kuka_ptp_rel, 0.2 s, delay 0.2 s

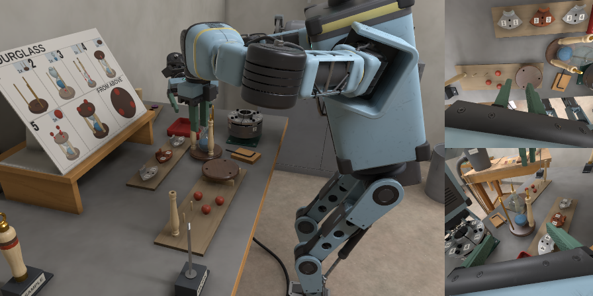R joints 95 13 -83 53 -42 84 -94, 515 17 131, -51 72 -47, 82 58 0, 110. L joints 127 61 -103 119 -81 88 -145, 420 284 188, 1 -1 -100, -37 -93 1, 30. Torso joints 461. Base. Camera 198 1089 559, 17 -87 -47, -98 -20 1

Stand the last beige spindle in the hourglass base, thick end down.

L: PTP_REL {A1 -0.37, A2 5.63, A3 0.78, A4 -3.39, A5 -0.98, A6 1.78, A7 -2.00}
